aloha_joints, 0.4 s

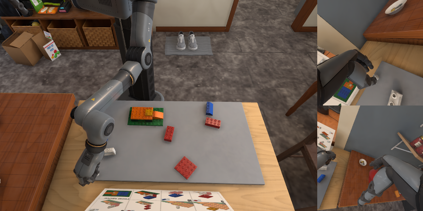R joints 97 40 -50 89 -112 102 -117, 526 43 475, 0 0 -100, 100 0 0, 96, tips 17 -13 122, 29 106 123, 6 107 125, -18 107 121. L joints 32 14 3 68 14 -62 -3, 706 319 59, 0 0 -100, -100 5 0, 26, tips 17 -25 123, 25 -68 124, 6 -68 124, -13 -40 67. Torso joints 754. Base. Camera 768 633 743, -51 -27 -81, -45 89 -2
[0.557, 0.248, 0.061, 1.180, 0.252, -1.087, -0.046, 0.27, 0.017, -0.025, 0.123, 0.025, -0.068, 0.124, 0.006, -0.068, 0.124, -0.013, -0.040, 0.067, 1.696, 0.702, -0.874, 1.561, -1.960, 1.786, -2.044, 1.00, 0.017, -0.013, 0.122, 0.029, 0.106, 0.123, 0.006, 0.107, 0.125, -0.018, 0.107, 0.121, 0.754, 0.000, 0.000, 0.000]

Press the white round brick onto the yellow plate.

[0.546, 0.254, 0.051, 1.136, 0.296, -1.032, -0.116, 0.27, 0.017, -0.026, 0.123, 0.025, -0.069, 0.124, 0.006, -0.068, 0.124, -0.013, -0.040, 0.066, 1.695, 0.702, -0.873, 1.561, -1.960, 1.785, -2.044, 1.00, 0.017, -0.013, 0.122, 0.029, 0.106, 0.124, 0.006, 0.107, 0.125, -0.018, 0.107, 0.121, 0.754, 0.000, 0.000, 0.000]
